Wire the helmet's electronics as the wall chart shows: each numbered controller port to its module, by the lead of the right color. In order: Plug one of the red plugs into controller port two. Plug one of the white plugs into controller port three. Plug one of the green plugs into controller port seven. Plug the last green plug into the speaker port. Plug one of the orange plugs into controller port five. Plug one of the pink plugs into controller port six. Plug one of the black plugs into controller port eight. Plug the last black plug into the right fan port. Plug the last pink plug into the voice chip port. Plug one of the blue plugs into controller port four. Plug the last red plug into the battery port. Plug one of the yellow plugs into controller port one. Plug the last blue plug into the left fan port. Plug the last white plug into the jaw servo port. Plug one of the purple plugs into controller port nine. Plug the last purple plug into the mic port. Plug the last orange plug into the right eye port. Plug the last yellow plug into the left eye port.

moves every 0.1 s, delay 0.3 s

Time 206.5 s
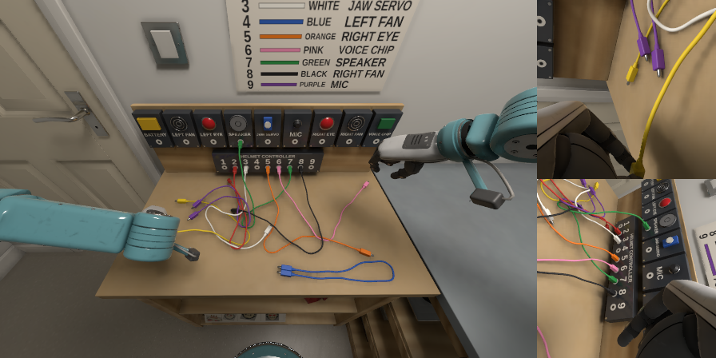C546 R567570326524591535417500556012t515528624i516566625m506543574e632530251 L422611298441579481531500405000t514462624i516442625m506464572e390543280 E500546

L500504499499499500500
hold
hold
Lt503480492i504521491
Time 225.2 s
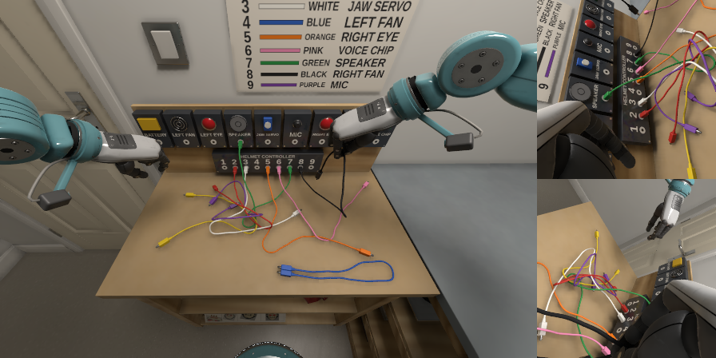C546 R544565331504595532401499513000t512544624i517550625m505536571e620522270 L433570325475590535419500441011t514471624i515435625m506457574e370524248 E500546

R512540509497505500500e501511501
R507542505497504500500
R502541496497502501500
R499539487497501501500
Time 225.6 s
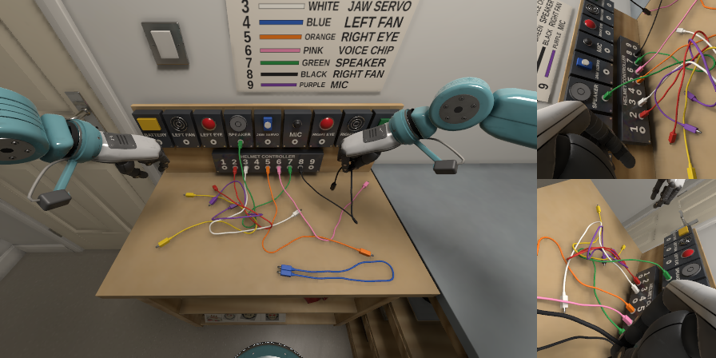C546 R550579335506596527402500522000t512544624i517550625m505536571e622528269 L433570325475590535419500441011t514471624i515435625m506457574e370524248 E500546

R497537479497501501500
R495535475497500501500
R494531475497500501500e503508496
R494527477497500501500e502506497
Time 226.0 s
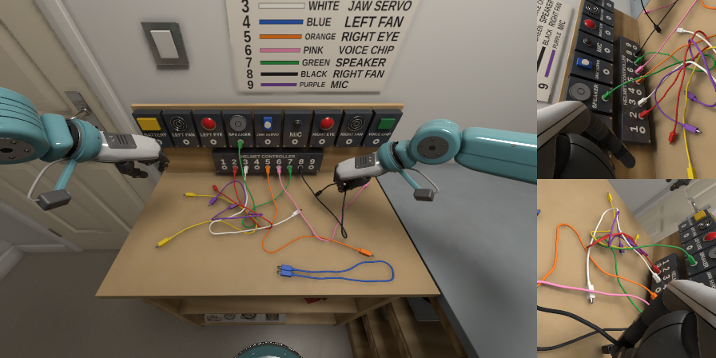C546 R550598328505598521403500525000t512544624i517550625m505536571e623534268 L433570325475590535419500441011t514471624i515435625m506457574e370524248 E500546

R495519483498500501500
R497512489498500501500
R499506495
hold
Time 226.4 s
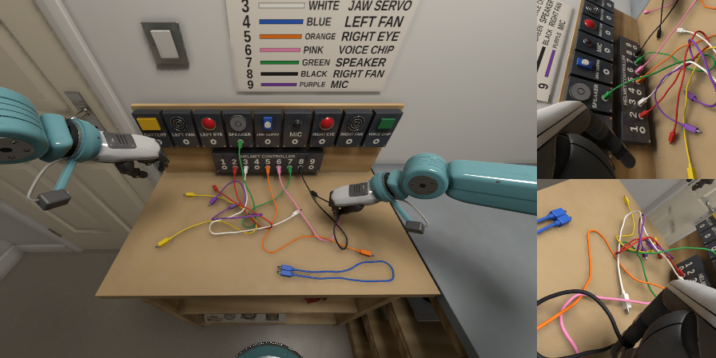C546 R548608320504598518403500524000t512544624i517550625m505536571e624537267 L433570325475590535419500441011t514471624i515435625m506457574e370524248 E500546

R500500500
hold
hold
hold
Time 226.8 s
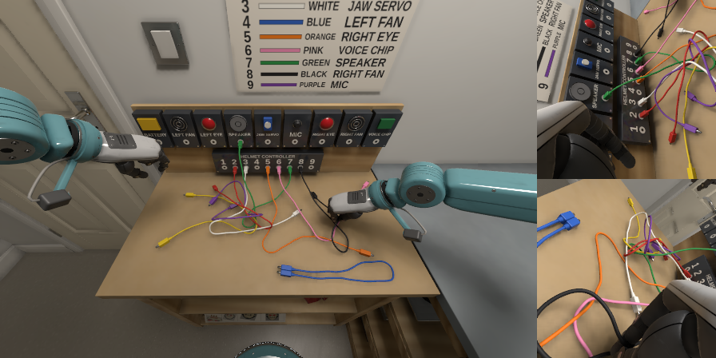C546 R548610319504598517403499524000t512544624i517550625m505536571e624538267 L433570325475590535419500441011t514471624i515435625m506457574e370524249 E500546

R506500500500495499500
R513501501500490499500
R522502502500482500500
R528502502500476500500
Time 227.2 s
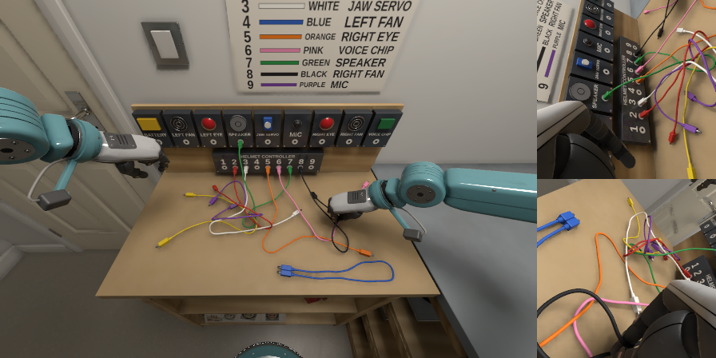C546 R549610319504598517402500522000t512544624i517550625m505536571e624538267 L433570325475590535419500441011t514471624i515435625m506457574e370524249 E500546

R530501502500474500500
R527501502500476500500
R520501502500482500500
R512501502500489500500
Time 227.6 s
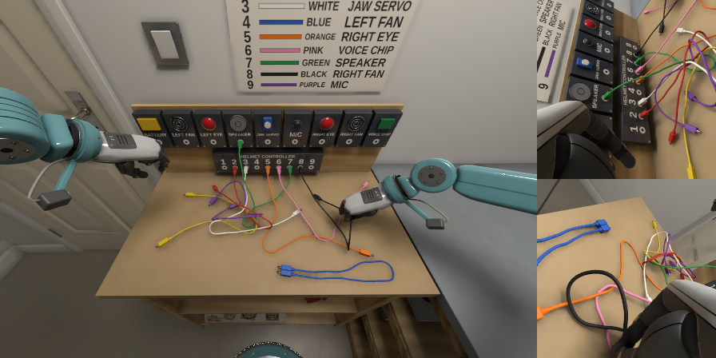C546 R560610320499598518400500491000t512544624i517550625m505536571e626540264 L433570325475590535419500441011t514471624i515435625m506457574e370524249 E500546

R506500501500495500500
R502500500
hold
hold
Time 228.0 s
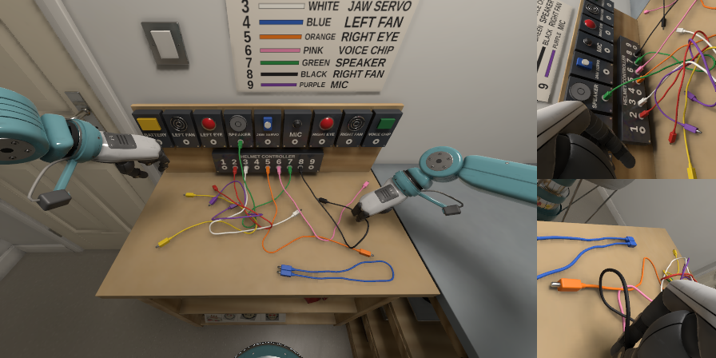C546 R565610321495598517404500473000t512544624i517550625m505536571e625541265 L433570325475590535419500441011t514471624i515435625m506457574e370524248 E500546

Rt504506498i501492497m501505503
Rt505489500i498511500m501505502
Rt505481500i497520499
Rt502481500m500503501
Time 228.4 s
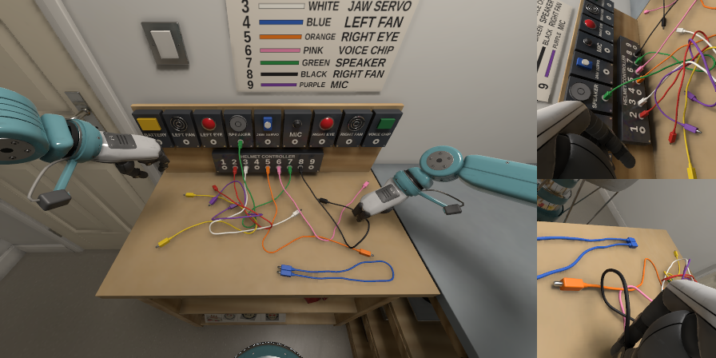C546 R566611321495598517404500473000t512543624i517551625m506537572e625541265 L433570325475590535419500441011t514471624i515435625m506457574e370524249 E500546

Rt499483500i499518500m500502500
Rt499487500i500513500m500502500
Rm500501500
Ri500504500
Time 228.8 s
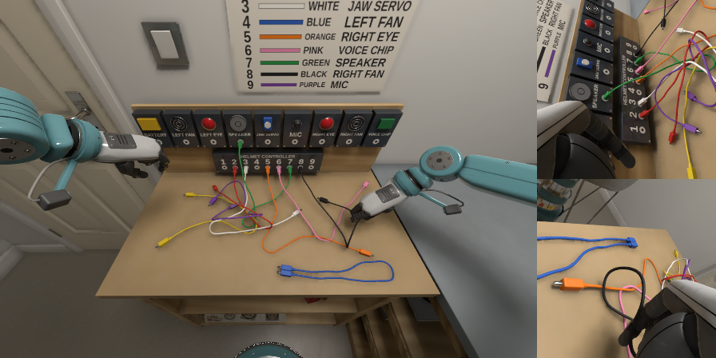C546 R566611321495598517404500473019t516523624i515571625m506543574e625541265 L433570325475590535419500441011t514471624i515435625m506457574e370524249 E500546

Rt500498500
hold
hold
hold
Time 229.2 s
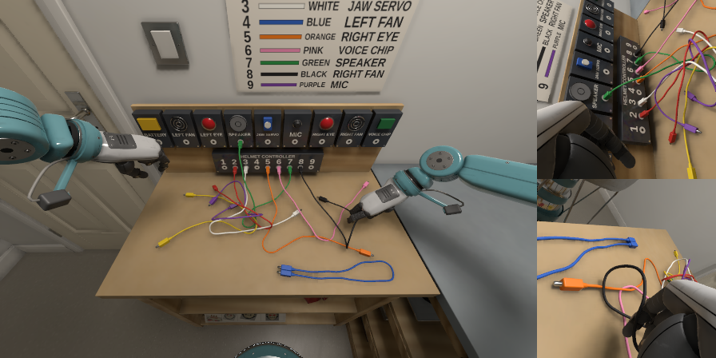C546 R566610321495598517404500473032t515515624i515579625m506544574e625541265 L433570325475590535419500441011t514471624i515435625m506457574e370524249 E500546

hold
hold
R500499500
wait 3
R500499500
R499496501500498500500
R498491502500496500500
R497483503500494500500e497492506
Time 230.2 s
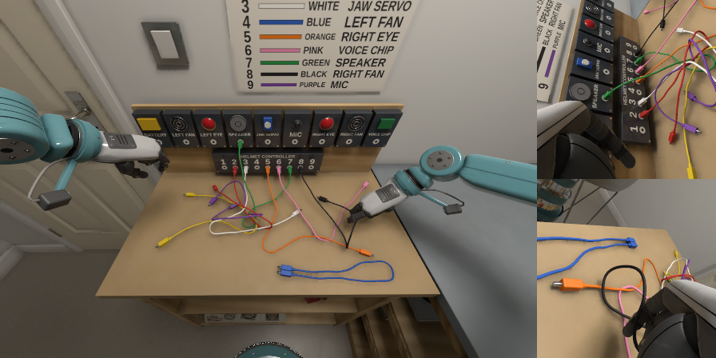C546 R566610321495598517404500473032t515515624i515579625m506544574e625541265 L433570325475590535419500441011t514471624i515435625m506457574e370524249 E500546

R496477504500492500500e495489509
R496475504500492500500
R496477504500492500500
R497483503500494500500
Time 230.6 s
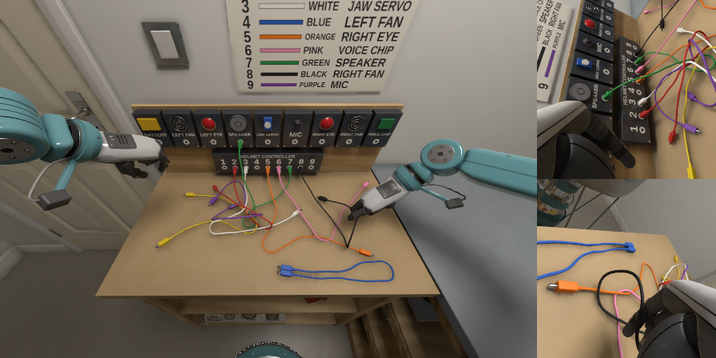C546 R564603322494598517406500465032t515515624i515579625m506544574e624538267 L433570325475590535419500441011t514471624i515435625m506457574e370524249 E500546

R498489502500496500500
R500495501
hold
hold
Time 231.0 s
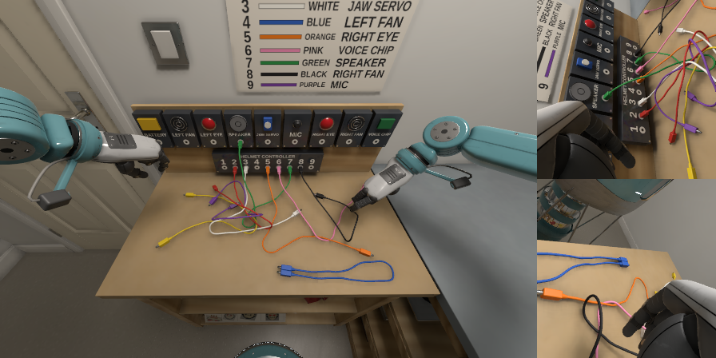C546 R563596323492598516410500457032t515515624i515579625m506544574e622536269 L433570325475590535419500441011t514471624i515435625m506457574e370524249 E500546

hold
hold
hold
hold
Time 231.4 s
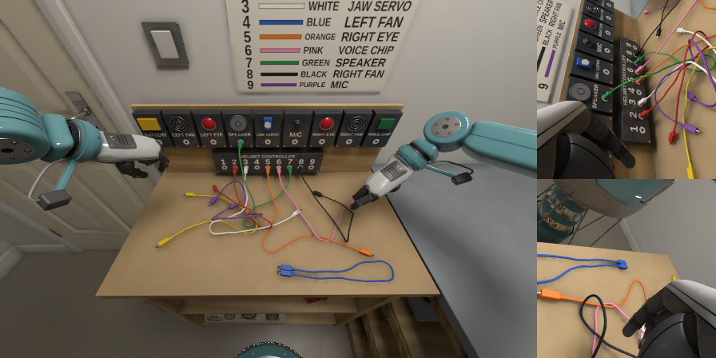C546 R563595323492598516410500456032t515515624i515579625m506544574e622536269 L433570325475590535419500441011t514471624i515435625m506457574e370524249 E500546

hold
hold
hold
hold
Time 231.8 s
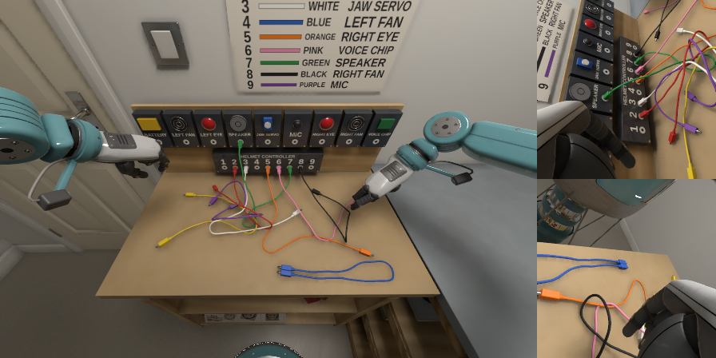C546 R563596323492598516410500456032t515515624i515579625m506544574e622536269 L433570325475590535419500441011t514471624i515435625m506457574e370524249 E500546

hold
hold
hold
hold
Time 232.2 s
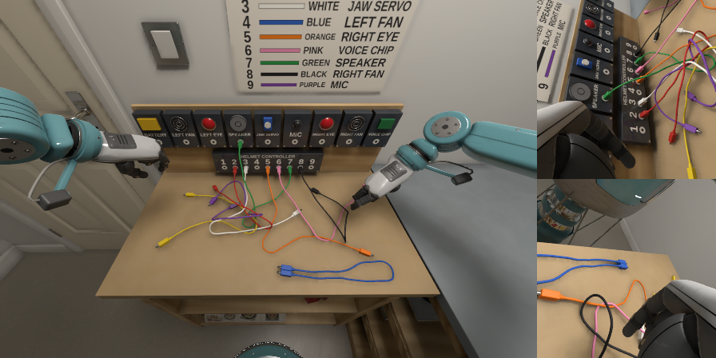C546 R563596323492598516410500456032t515515624i515579625m506544574e622536269 L433570325475590535419500441011t514471624i515435625m506457574e370524249 E500546

hold
hold
hold
hold
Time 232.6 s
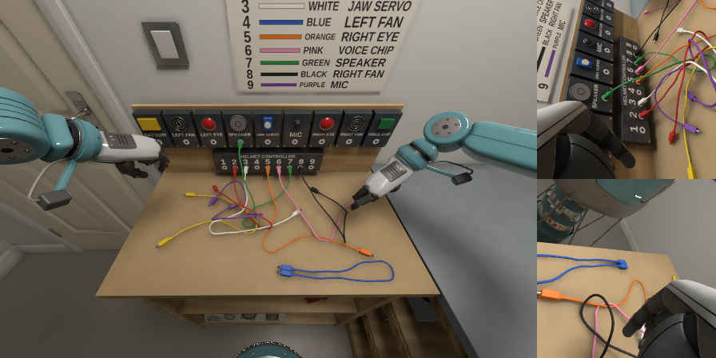C546 R563596323492598516410500456032t515515624i515579625m506544574e622536269 L433570325475590535419500441011t514471624i515435625m506457574e370524249 E500546

hold
hold
R496502507504496502500t500504500i500497500
R491504515509491505500t500509500i500491500
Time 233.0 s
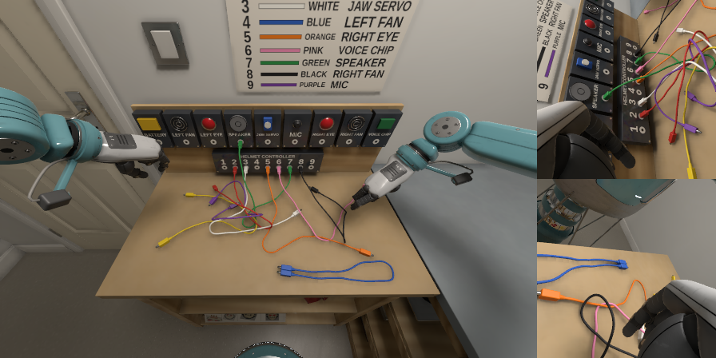C546 R563596323492598516410500456032t515515624i515579625m506544574e622536269 L433570325475590535419500441011t514471624i515435625m506457574e370524249 E500546

R484508525515485509500t500512500i500488500
R480511534519480513500t500507500i500492500
R480515537519479515500t500506499i501494499
R482517533517482515500t500499500i500499500e477521521
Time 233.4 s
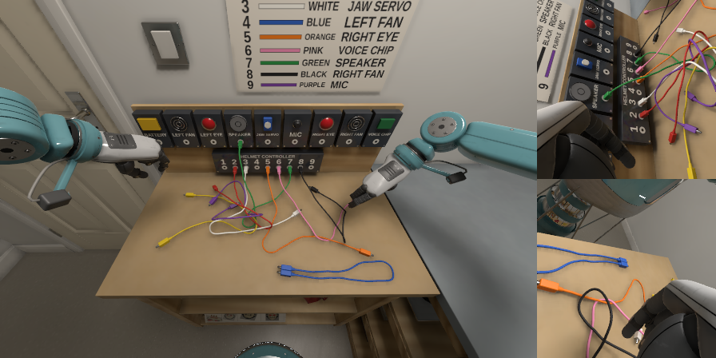C546 R560597328485596524414500448023t515520624i515574625m506544574e620539273 L433570325475590535419500441011t514471624i515435625m506457574e370524249 E500546

R489517520511489509500t500502500i500497500
R496515508505496503500t500505499i500495499
R500509502t501517495i502484495m500500497
Rt500499500i500502500m500500501
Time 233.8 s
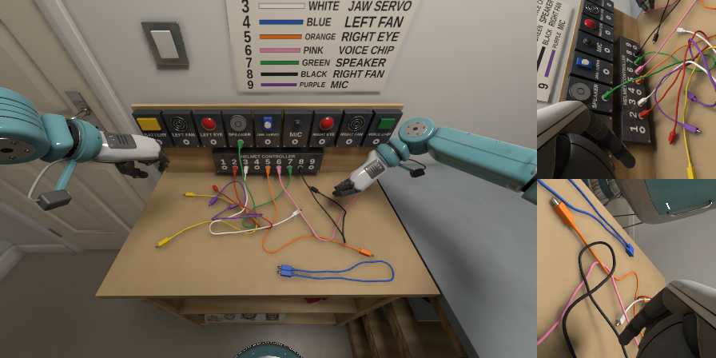C546 R551602342457582538432499427014t515526624i515567625m506544574e611547281 L433570325475590535419500441011t514471624i515435625m506457574e370524248 E500546

R500500500500500500500t500505499i500496499m500500499
Rt499493503i498507503m500500502
R499501501t500502500i500499500m499500500
R495504509499500499500t500495502i500505502m500500501
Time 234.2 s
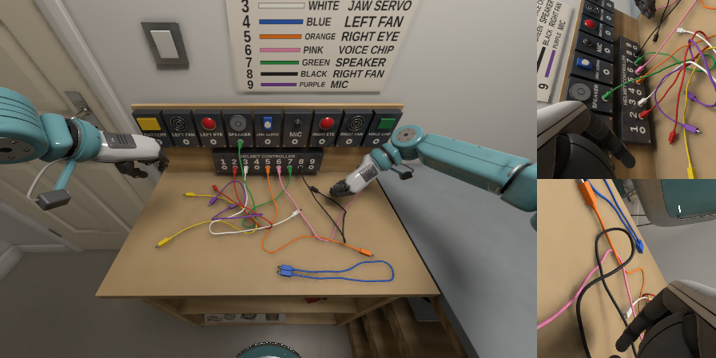C546 R551606343456581539433500425004t516533622i516561623m506544573e610549281 L433570325475590535419500441011t514471624i515435625m506457574e370524248 E500546

R491507515498501498500i500503501
R493510512t500496501
R498513505
R500515500
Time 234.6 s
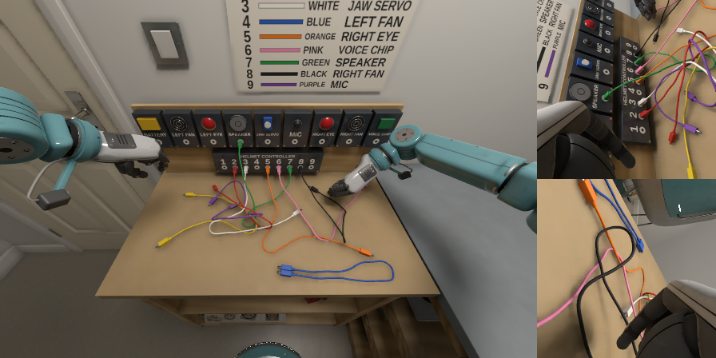C546 R549607346456581539433500425007t515531624i516563625m506544574e605550285 L433570325475590535419500441011t514471624i515435625m506457574e370524249 E500546

R500515500
R500512500
R499508501
R494503504
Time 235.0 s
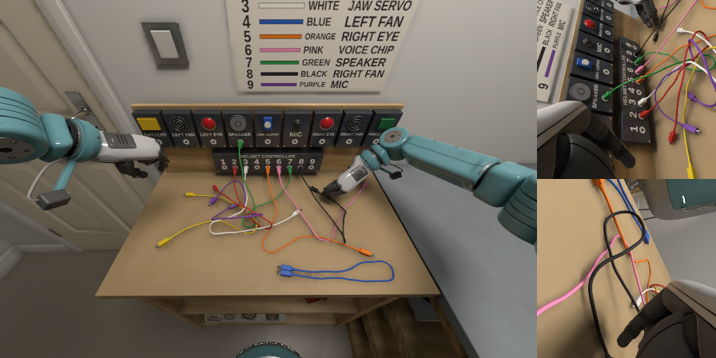C546 R548613348457582538433500426011t515528625i516565625m506544574e603553286 L433570325475590535419500441011t514471624i515435625m506457574e370524248 E500546

R489500508
R487500508
R488500507
R490500506e490497506
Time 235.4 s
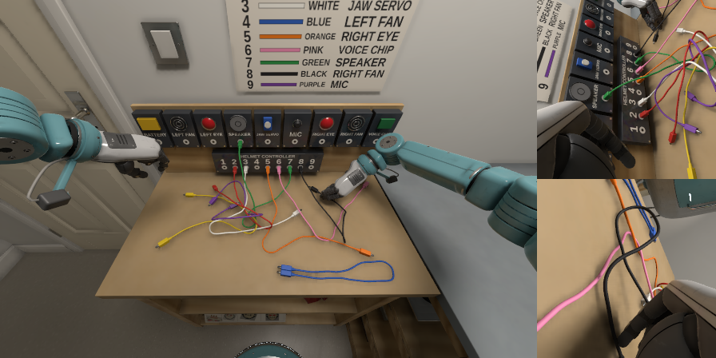C546 R546615349457582538433500426011t515528625i516565625m506544574e600554287 L433570325475590535419500441011t514471624i515435625m506457574e370524248 E500546

R492501505
R495501503
hold
hold
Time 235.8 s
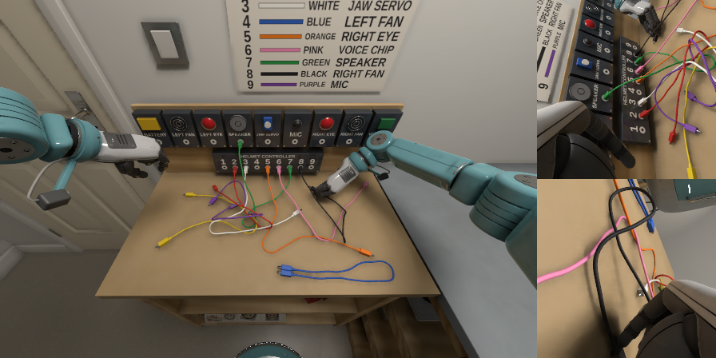C546 R541615352457582538433500426011t515528625i516565625m506544574e595554290 L433570325475590535419500441011t514471624i515435625m506457574e370524249 E500546

Rt500506500i500495500
hold
Rt500506500i500495500
Rt500505500i500494500
